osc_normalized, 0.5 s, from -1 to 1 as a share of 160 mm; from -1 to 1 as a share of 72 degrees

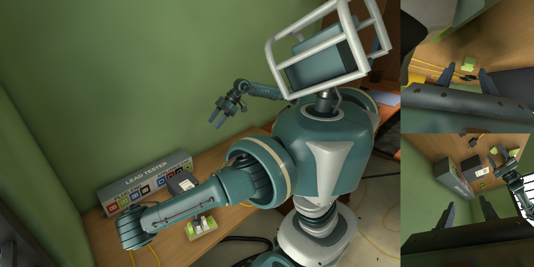R 485 10 301, 14 69 -71, -98 19 -1, 54. L 354 178 22, 35 -57 -74, 86 52 0, 54. Base. Camera -216 539 814, 71 -45 -54, -58 -81 -9

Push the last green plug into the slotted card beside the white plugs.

[0.000, 0.000, 0.000, 0.000, 0.000, 0.000, 0.02, -0.004, -0.005, -0.033, 0.004, -0.001, -0.008, 0.74, 0.000, 0.000, 0.000]
